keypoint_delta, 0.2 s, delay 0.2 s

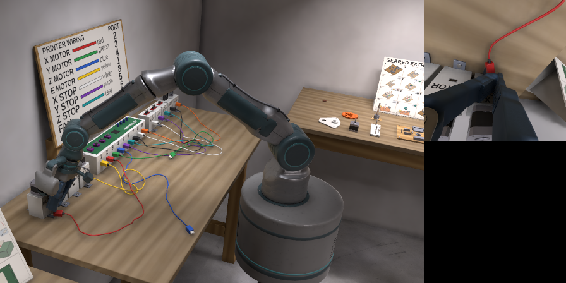R -427 816 1174, -31 95 -9, -26 -18 -95, 0. Base. Camera 1701, 3 43 90, 100 -7 0

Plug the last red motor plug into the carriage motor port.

R505499495507502522501500490 B500500500
